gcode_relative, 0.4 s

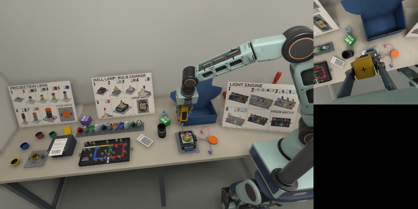R 318 447 228, 21 0 -98, -1 -100 -1, 41. Base. Camera -315 620 896, 73 -3 -68, -10 -99 -5

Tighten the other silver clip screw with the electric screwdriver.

G91 G1 X-0.4 Y-0.6 Z-4.0 A0.0 B0.0 C0.0 S31.7
